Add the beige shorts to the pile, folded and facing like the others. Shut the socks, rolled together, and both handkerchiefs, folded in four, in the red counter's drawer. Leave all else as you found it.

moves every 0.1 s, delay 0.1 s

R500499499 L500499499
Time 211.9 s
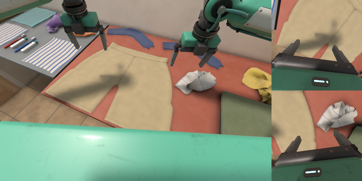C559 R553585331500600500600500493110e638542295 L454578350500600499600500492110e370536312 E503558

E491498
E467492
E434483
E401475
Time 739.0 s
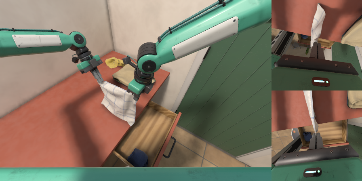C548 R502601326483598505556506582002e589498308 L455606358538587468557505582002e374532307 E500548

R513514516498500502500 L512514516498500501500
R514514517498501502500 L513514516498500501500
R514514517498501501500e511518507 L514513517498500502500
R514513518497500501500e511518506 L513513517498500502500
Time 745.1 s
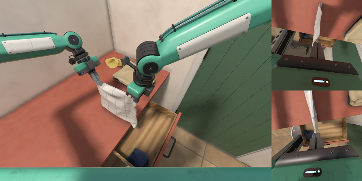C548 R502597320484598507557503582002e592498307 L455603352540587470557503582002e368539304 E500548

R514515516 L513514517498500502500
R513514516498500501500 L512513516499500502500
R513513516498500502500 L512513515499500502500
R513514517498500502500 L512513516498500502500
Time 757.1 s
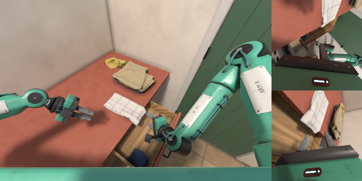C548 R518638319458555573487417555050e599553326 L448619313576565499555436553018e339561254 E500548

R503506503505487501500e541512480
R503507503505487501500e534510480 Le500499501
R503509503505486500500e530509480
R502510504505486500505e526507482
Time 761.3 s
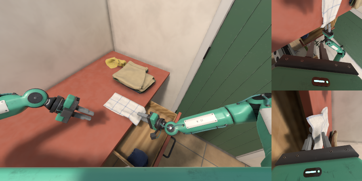C548 R505657335421531554475405518032e626589303 L448619313576565499555436553018e339561254 E500548

R502497498500500500492
R502498498500500500492
R502498498500500500495
hold
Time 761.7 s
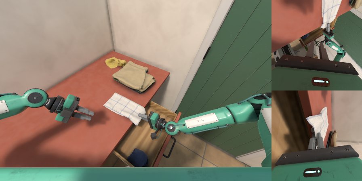C548 R506656335422531554474405518005e627588303 L448619313576565499555436553018e339561254 E500548

hold
hold
R502499498499500499500
R504498497498500498500
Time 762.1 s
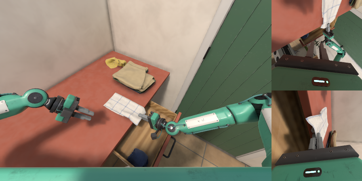C548 R506655335422531554475405518002e627588303 L448619314576565499555436553018e339561254 E500548

R506496496498500496500
R507494496497500495500
R508492495496500494500
R509492494495500493500e502477505
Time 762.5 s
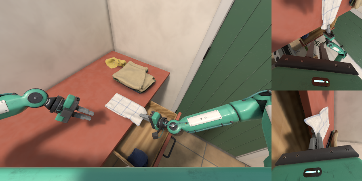C548 R508654333424538552469407522002e628583304 L448619313576565499555436553018e339561254 E500548

R508491493495500492500e502477505
R508491493495500492500e500476506
R508491494495500493500e498474507
R508491494495500493500e498474506
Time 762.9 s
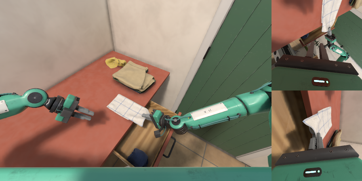C548 R512650331429550549459413528002e629573306 L448619313576565499555436553018e339561254 E500548

R507491494495500492500e497473507
R507491495495500492500e494474507
R507491495495500492500e492472508
R507491495495500493500e491471507
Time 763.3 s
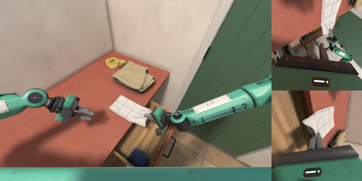C548 R515647329435561545450421535002e628562309 L448619313576565499555436553018e339561254 E500548

R506492496495500493500e491472507
R505491496495500492500e489472507
R505491496494500492500e486470507
R505492496495500492500e484470507
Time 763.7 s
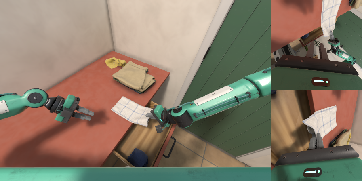C548 R517643327442572540441430540002e624551311 L448619313576565499555436553018e339561254 E500548

R504491497495500493500e483469506
R504491496495500493500e481468506
R504492496495500492500e481469505
R504492497495500492500e480470504
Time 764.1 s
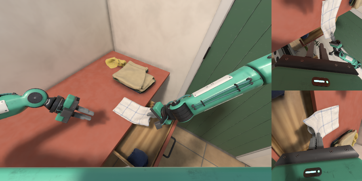C548 R519640326451580534434440545002e618538314 L448619313576565499555436553018e339561254 E500548

R504492497495500492500e478469503
R504492497495500493500e477469502
R503493498495500494500e479473501
R502493498496500495500e483479500
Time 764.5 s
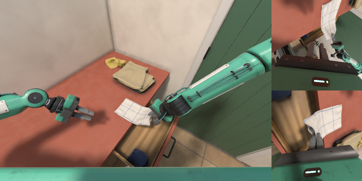C548 R521637325460587527428451550002e610525315 L448620313576565499555436553018e339561254 E500548

R502495498497500495500e487486500
R502497498
R502498499499500499500
hold
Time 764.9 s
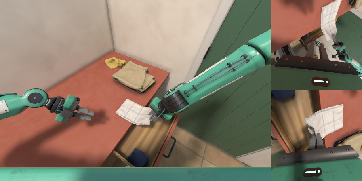C548 R521636324465591524425458551002e605519315 L449620313576565499555436553018e340561254 E500548

hold
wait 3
R501500498
hold
R501500499
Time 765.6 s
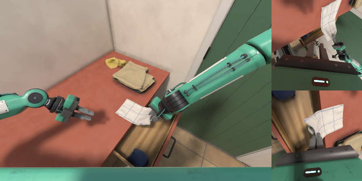C548 R521636324465591523425458552002e604518315 L448620313576565499555436553018e339561254 E500548

R501500499
hold
R502498499
R505493497499500498500e499492496
R508488494498500496500e499485492
R509485492497500495500e499481490
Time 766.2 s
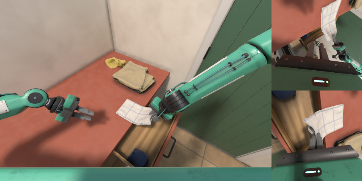C548 R522635324465591523425458552002e605517314 L448620313576565499555436553018e339561254 E500548

R509485493497500495500e499482490
R504490497497500496500e496488495
R499496500497500497500e492494501
R496498503497500496500e487496504
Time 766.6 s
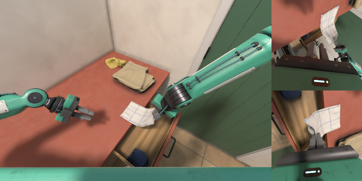C548 R525629322472594519422466553002e605510310 L448619314576565499555436553018e339561254 E500548

R494498504497500495500e483495505
R492498504496500494500e482498507
R490497506496500493500e485504509
R490498506495500492500e489511511
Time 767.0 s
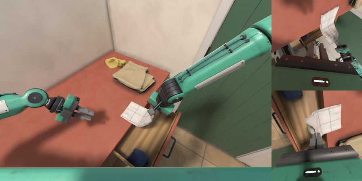C548 R522629324479597514420475555002e598508312 L448619313576565499555436553018e339561254 E500548

R491499506495500492500e491516512
R491500506495500492500e492520514
R490500506495500493500e491518513
R490500505494500493500e485514512
